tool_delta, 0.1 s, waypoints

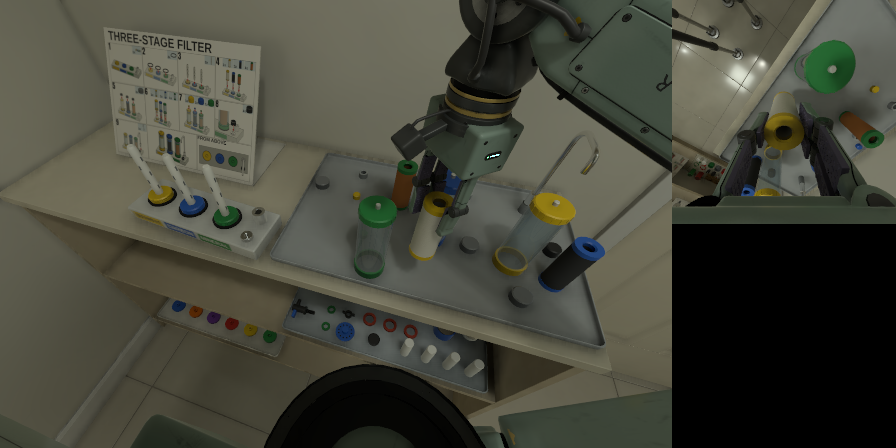R 138 288 274, 0 100 0, -35 0 94, 38. Base. Head 18 49. Camera 1326, 0 75 66, 100 0 0

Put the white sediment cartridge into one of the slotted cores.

R522519418500500500493 B500500500 E498496
